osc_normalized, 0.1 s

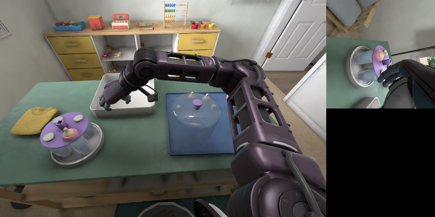R 484 -17 217, 44 2 -90, -5 100 0, 51, tips 13 7 104, 18 71 105, 3 71 106, -11 71 102, -23 73 92. Base. Head -24 47. Camera 124 -34 546, 62 -27 -73, -40 -92 0

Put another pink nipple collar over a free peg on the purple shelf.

[0.029, -0.151, -0.014, -0.003, -0.006, -0.059, -0.27, 0.000, 0.000, 0.000, 0.000, 0.000, 0.000, 0.000, 0.000, 0.000, 0.000, 0.000, 0.000, 0.000, 0.000, 0.000, 0.000, 0.000, 0.000, 0.000, 0.000]
